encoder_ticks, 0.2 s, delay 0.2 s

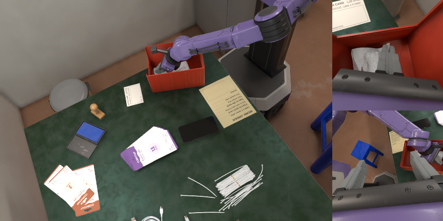R joints 127 53 78 115 127 62 -35, 417 -23 380, 2 77 -64, 95 -21 -22, 94. L joints 99 20 55 83 88 27 5, 612 -10 45, 38 -48 -80, -79 -62 0, 2. Torso joints 677. Camera 937 733 1068, -19 -47 -86, -80 59 -14
3497,2651,2936,3357,3494,2755,1655,94,3176,2273,2679,2998,3052,2356,2111,2,677

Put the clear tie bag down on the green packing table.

3496,2651,2935,3356,3494,2755,1654,94,3354,2343,2639,3189,2868,2400,2450,0,677
